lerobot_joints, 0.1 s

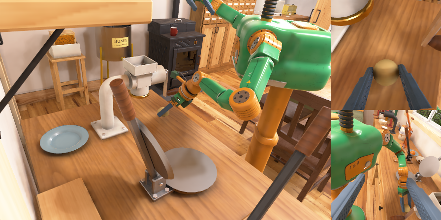R joints 107 45 -73 72 -18 104 -72, 287 -79 423, -47 77 -42, 81 57 15, 80. L joints 20 59 -49 129 -153 61 43, 386 151 52, 57 -22 -79, -35 -94 0, 47. Torso joints 902. Camera 277 944 545, 11 -85 -52, -98 -17 7
{"right_j1.pos": 106.8, "right_j2.pos": 45.1, "right_j3.pos": -72.9, "right_j4.pos": 72.0, "right_j5.pos": -18.0, "right_j6.pos": 104.0, "right_j7.pos": -71.6, "right_grip.pos": 100, "left_j1.pos": 20.3, "left_j2.pos": 58.8, "left_j3.pos": -49.0, "left_j4.pos": 128.7, "left_j5.pos": -152.6, "left_j6.pos": 60.8, "left_j7.pos": 43.1, "left_grip.pos": 59, "t1.pos": 901.8}

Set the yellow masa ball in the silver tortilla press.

{"right_j1.pos": 106.8, "right_j2.pos": 45.0, "right_j3.pos": -72.9, "right_j4.pos": 71.9, "right_j5.pos": -18.0, "right_j6.pos": 104.0, "right_j7.pos": -71.6, "right_grip.pos": 100, "left_j1.pos": 21.6, "left_j2.pos": 60.1, "left_j3.pos": -47.6, "left_j4.pos": 132.2, "left_j5.pos": -150.3, "left_j6.pos": 64.2, "left_j7.pos": 44.2, "left_grip.pos": 56, "t1.pos": 901.8}
